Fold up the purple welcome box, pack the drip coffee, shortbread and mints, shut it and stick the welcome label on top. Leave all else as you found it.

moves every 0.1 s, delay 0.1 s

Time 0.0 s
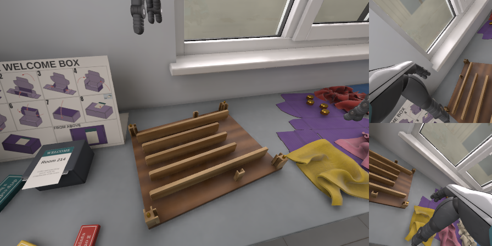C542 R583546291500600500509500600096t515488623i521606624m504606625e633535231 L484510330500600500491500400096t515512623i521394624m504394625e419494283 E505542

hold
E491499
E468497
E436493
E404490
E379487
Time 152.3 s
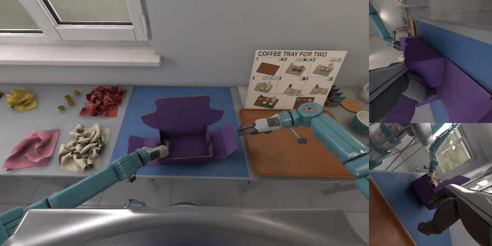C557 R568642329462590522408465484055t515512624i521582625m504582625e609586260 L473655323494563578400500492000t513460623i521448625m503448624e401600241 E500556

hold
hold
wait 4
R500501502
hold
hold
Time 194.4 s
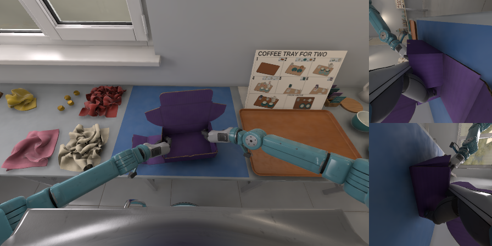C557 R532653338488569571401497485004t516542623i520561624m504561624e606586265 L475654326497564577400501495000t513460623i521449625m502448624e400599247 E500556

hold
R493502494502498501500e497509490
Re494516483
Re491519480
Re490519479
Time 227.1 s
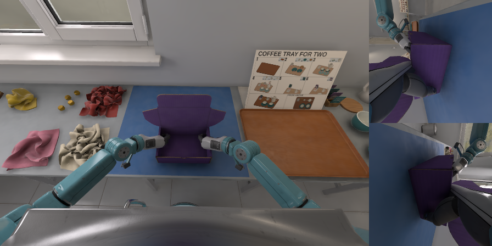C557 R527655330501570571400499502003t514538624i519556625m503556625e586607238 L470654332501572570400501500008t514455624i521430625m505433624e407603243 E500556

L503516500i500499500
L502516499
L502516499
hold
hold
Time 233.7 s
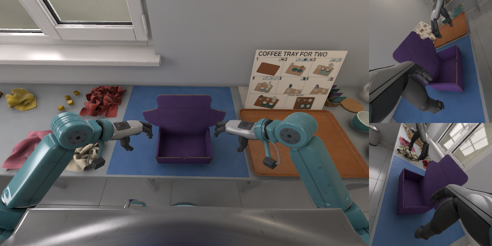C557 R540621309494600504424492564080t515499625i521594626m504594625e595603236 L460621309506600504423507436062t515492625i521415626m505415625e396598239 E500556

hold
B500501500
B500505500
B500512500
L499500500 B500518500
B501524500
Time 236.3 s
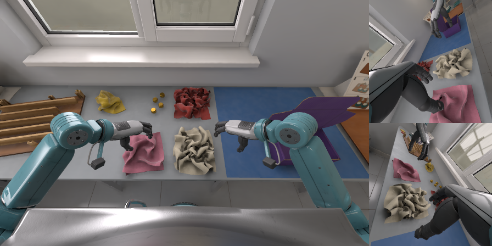C557 R540621309494600504424492564080t515499625i521594626m504594625e595603236 L460621309506600505423507436062t515492625i521415626m505415625e397598239 E500556

B501555499
B501551499
B502547500
B501542500
B501536499
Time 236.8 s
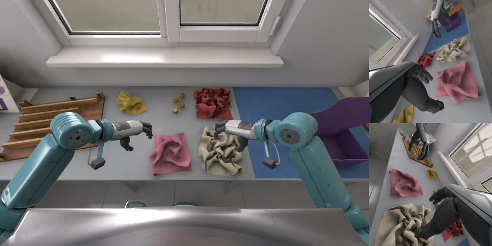C557 R540621309494600504424492564080t515499625i521594626m504594625e597603236 L460621309506600505423507436062t515492625i521415626m505415625e399598239 E500556

B501531499
B501525500
B500519500
B500513500
B500507500
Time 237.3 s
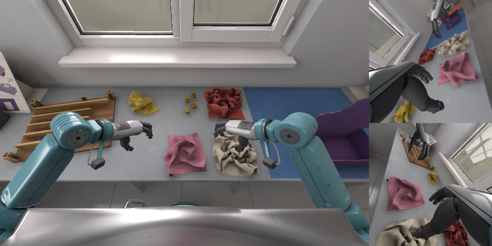C557 R540621309494600504424493564080t515499625i521594626m504594625e596603236 L460621309506600505423507436062t515492625i521415626m505415625e397598239 E500556

hold
hold
hold
hold
hold
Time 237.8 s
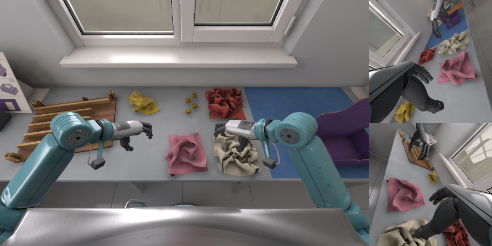C557 R540621309494600504424492564080t515499625i521594626m504594625e595603236 L460621309506600505423507436062t515492625i521415626m505415625e396598239 E500556

L494500513501498499500
L488501527502496499500
L484502538502494499500
L482502543503492498500
L482502546503491498500
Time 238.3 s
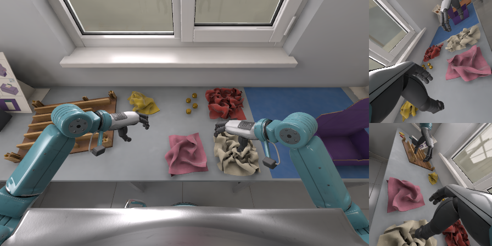C557 R540621309494600504424492564080t515499625i521594626m504594625e595603236 L454621323507599508429511430062t515492625i521415626m505415625e397597245 E500556

L482504547503490498500
L483505548504489498500
L484507548504488498500
L485508548504487498500
L487510548504486498500
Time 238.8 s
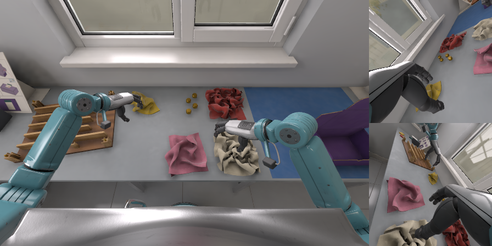C557 R540621309494600504424492564080t515499625i521594626m504594625e595603236 L446624347509599514443517419062t515492625i521415626m505415625e402597255 E500556

L489511548504485498500e524502524
L491513548504485498500e527501525
L493517547504483498500
L495523545504482499500
L498531540504482500500
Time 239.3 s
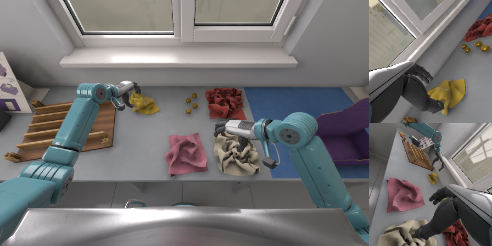C557 R540620309494600504424492564080t515499625i521594626m504594625e595603236 L440633375508597523472525407062t515492625i521415626m505415625e418596271 E500556

L500536533503484500500
L501536520502490500500
L501533509
L501532504
L501529502
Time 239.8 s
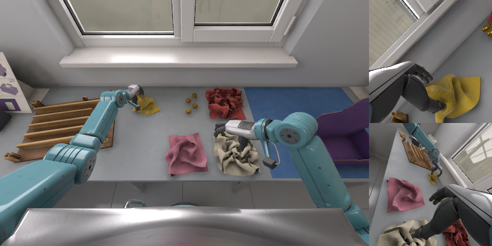C557 R540620309494600504424492564080t515499625i521594626m504594625e595603237 L440651385505596527486527405062t515492625i521415626m505415625e429592280 E500556

L500518501
hold
Lt501500500
hold
Lt500497500i500502500m500503500
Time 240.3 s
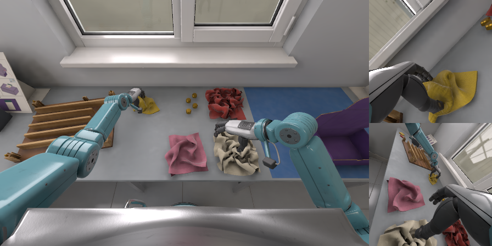C557 R540621309494600504424492564080t515499625i521594626m504594625e595603237 L440654386504596527486527405061t515491624i521415626m505415625e429590283 E500556

Lt500495500i500504500m500505500
Lt500495500i500504500
Lt500495500i500505500m500505500
Lt500496500i500505500m500505500
Lt500496501i500505500m500505500
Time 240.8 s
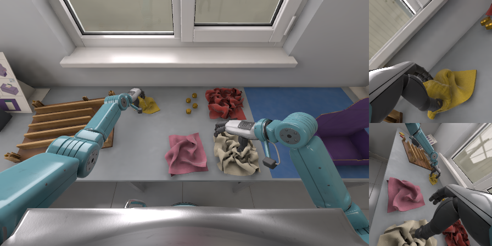C557 R540620309494600504424492564080t515499625i521594626m504594625e595603237 L440654386504596527486527405050t515485624i521420626m505420625e430590283 E500556

Li500505500m500505500
Lt500497501i500506500m500505500
Lt500497500i500506500m500505500
Lt500496500i500506500m499505500
Lt500496500i500506500m499505500
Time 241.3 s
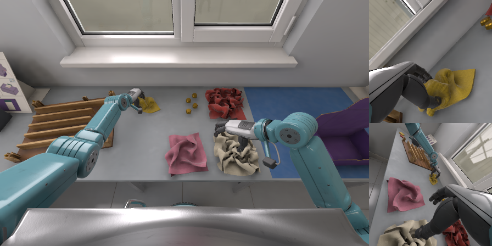C557 R540620309494600504424492564080t515499625i521594626m504594625e595603237 L440654386504596527486527405036t515480624i521429626m504428625e430591283 E500556

Lt500496500i500506500m500505500
Lt500496500i500506500m500505500
Lt500496500i500507500m500506500
Lt500496500i500507499m500506499
Lt500496500i500508499m500506499
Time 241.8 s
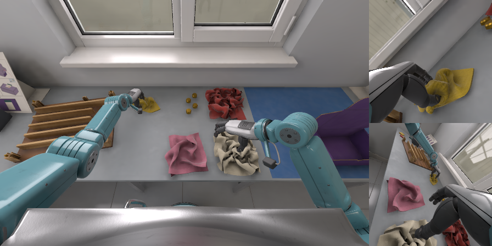C557 R540620309494600504424492564080t515499625i521594626m504594625e595603237 L440654386504596527486527405026t515476624i521436626m504434626e430591283 E500556

Lt501495500i500508499m500506499
Lm500505500
Lt501500500i500507499m500505500
Li500503499m500505500
Li500502499m500506500
Lm500506499
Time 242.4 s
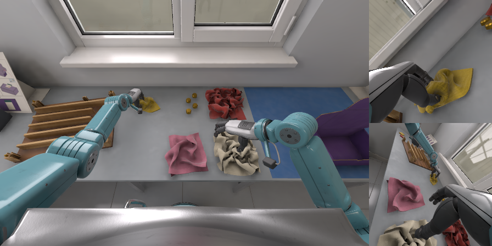C557 R540620309494600504424492564080t515499625i521594626m504594625e595603237 L440654386504596527486528405020t515476625i521441626m504441626e430591283 E500556

Lm500507499
Lm500507499
Lm500507499
Lt501491499i500506498m501504498
Lt502478494i499515494m501508495
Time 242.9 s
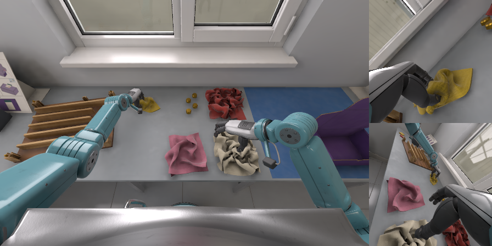C557 R540620309494600504424492564080t515499625i521594626m504594625e595603237 L440654386504596528486528405018t515476625i521441626m504445627e430591283 E500556

Lt504466488i499522491m501512493
Lt504465486i498523490m501513493
Li499521490
Lt504467486i500521489m501513493
Li498522490
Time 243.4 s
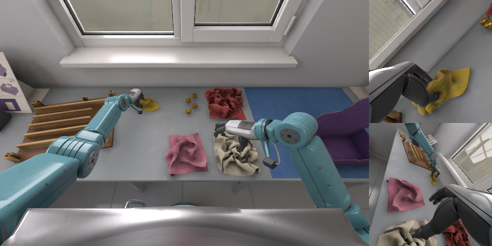C557 R540620309494600504424492564080t515499625i521594626m504594625e595603237 L440654386504596527486528405009t515470624i522446625m506447625e430591283 E500556

L501502499t504467486m499514494
L501493498m498514493
L500482497t504465485i499523489m499515493
L499475496i499524489
L499470496t505464485
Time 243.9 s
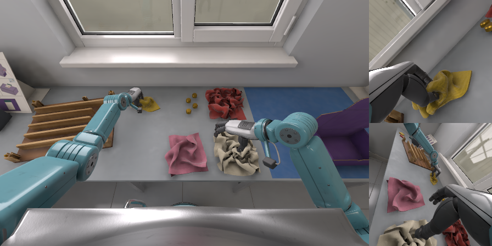C557 R540620309494600504424492564080t515499625i521594626m504594625e595603236 L440651385504596527486527405008t514470624i520446625m501449625e429593280 E500556

L500464492t505463484i498524488m504514493
L501458487499500500500e487507487
L501456483498500501500t504462484i497524488m504514493
L502458482
L501464483498500500500t504461484m502515492
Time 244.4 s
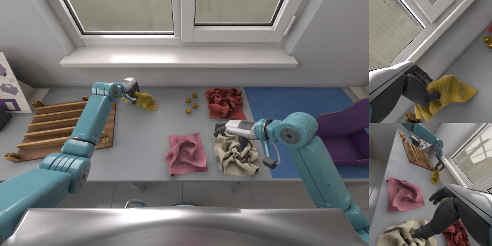C557 R540620309494600504424492564080t515499625i521594626m504594625e595603236 L440629379503597526486526405007t515471624i521448626m503450626e422597272 E500556

L501471485i497524488m503515492
L501483491498500500500t504460483
L501494497i497525488
Li497525487
Lt504459482
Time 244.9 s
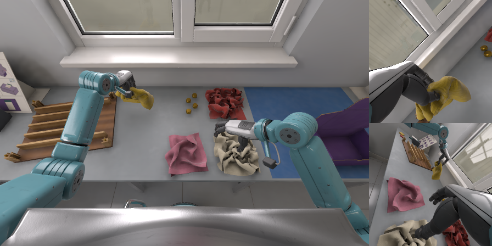C557 R540621309494600504424492564080t515499625i521594626m504594625e595603236 L441618373503597524486524404007t515472625i521448626m503450626e420597271 E500556

Li497525487
hold
hold
L501499501
hold
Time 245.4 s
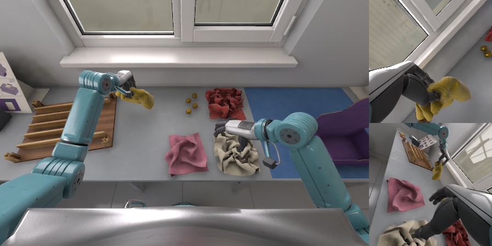C557 R540621309494600504424492564080t515499625i521594626m504594625e595603236 L441619373503597524486524404007t515472625i522449626m503450627e420597271 E500556

L500500500
hold
hold
hold
hold
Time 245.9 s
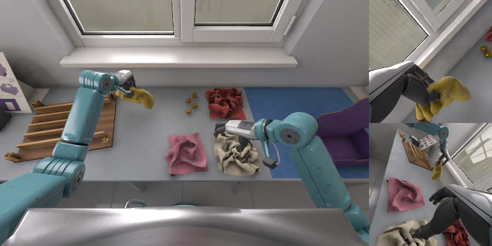C557 R540621309494600504424492564080t515499625i521594626m504594625e595603236 L441618374503597524486524404007t515472625i522449626m503450627e420597271 E500556

hold
hold
hold
hold
hold
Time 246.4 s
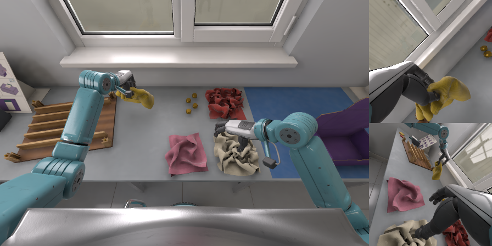C557 R540621309494600504424492564080t515499625i521594626m504594625e595603236 L441618374503597524486524404007t515472625i522449626m503450627e420597271 E500556

hold
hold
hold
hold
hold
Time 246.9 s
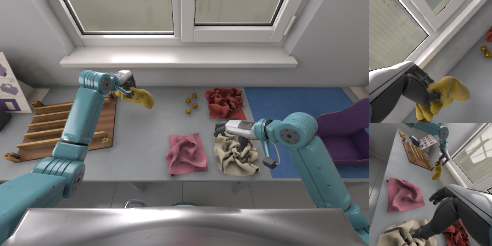C557 R540621309494600504424492564080t515499625i521594626m504594625e595603236 L441618374503597524486524404007t515472625i522449626m503450627e420597271 E500556

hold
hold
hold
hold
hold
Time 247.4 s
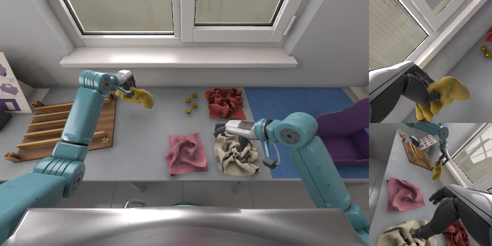C557 R540621309494600504424492564080t515499625i521594626m504594625e595603236 L441618374503597524486524404007t515472625i522449626m503450627e420597271 E500556

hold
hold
L502500486499500500500
L503500472
L504502461498500500500
L505503456
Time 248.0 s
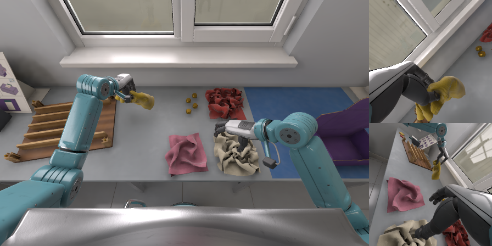C557 R540621309494600504424492564080t515499625i521594626m504594625e595603236 L442619363503597523486523404007t515472625i522449626m503450627e419601264 E500556

L505504453497500501500
L506506452497500501500
L506508452497500500500
L506510452497500500500
L505512455496500500500
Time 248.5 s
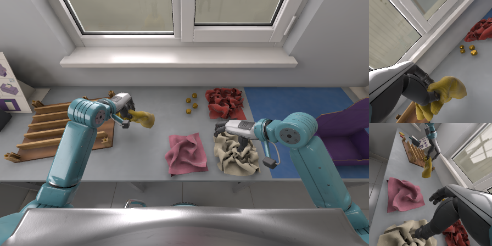C557 R540621309494600504424492564080t515499625i521594626m504594625e595603236 L445622338503598519486519403007t515472625i522449626m503450626e416607243 E500556

L506515458
L506520462497500501500
L505525465497500501500
L504530471
L504533478498500500500
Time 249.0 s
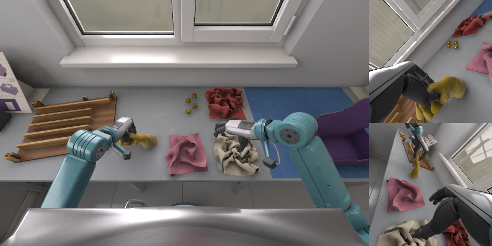C557 R540621309494600504424492564080t515499625i521594626m504594625e595603236 L448634318502599515486515402007t515472625i522449626m503451626e416608223 E500556

L503533486
L501531493
L500530497
L501528498
L501518499
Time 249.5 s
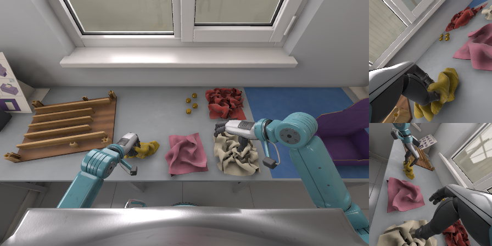C557 R540621309494600504424492564080t515499625i521594626m504594625e595603236 L449649314502599514486514402007t515472625i522449626m503451626e417607216 E500556

hold
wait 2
Lt504459483
Lt503465487i498518491m501508494
Lt501489497i499494500m500487500
Lt500516500i500472502m500463502
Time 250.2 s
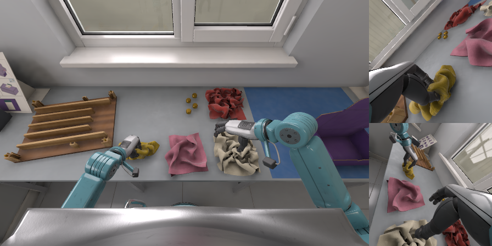C557 R540621309494600504424492564080t515499625i521594626m504594625e595603236 L449652314502599514486514402008t515472625i520448626m503450626e418607216 E500556

Lt500526500i501463500m500464500
Lt500529498i501468497m502472497
Lt500515498i500483497m502488497
Lt500504499i500495499m501496499
Lt500499500
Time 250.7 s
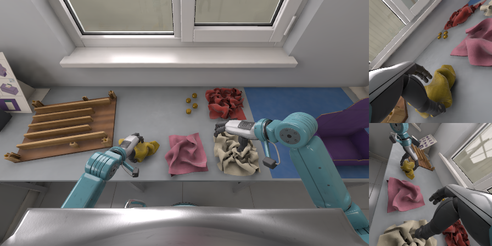C557 R540621309494600504424492564080t515499625i521594626m504594625e595603236 L449652314502599513486514402073t515498624i521409625m504410625e418607216 E500556

Li500501500
Li500501500
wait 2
L500499501
hold
L500492500
L500481499
L500472500
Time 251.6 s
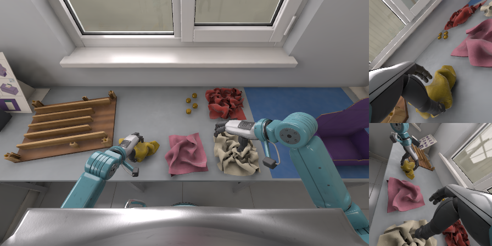C557 R540621309494600504424492564080t515499625i521594626m504594625e595603236 L449650314502599514486514402071t515496624i521410625m504410625e418607216 E500556

L500467500
L501463500500504500500
L504461498499509500500
L508465496498517501500
L513472494498526501500
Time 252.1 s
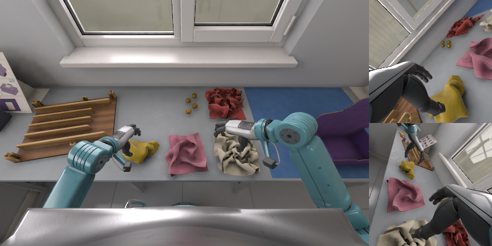C557 R540621309494600504424492564080t515499625i521594626m504594625e595603236 L450632313503599513480514403071t515496624i521410625m504410625e413606220 E500556

L515480493497530501500
L515485493497531501500
L514489494497529501500
L513492495497525501500
L509496496498517500500
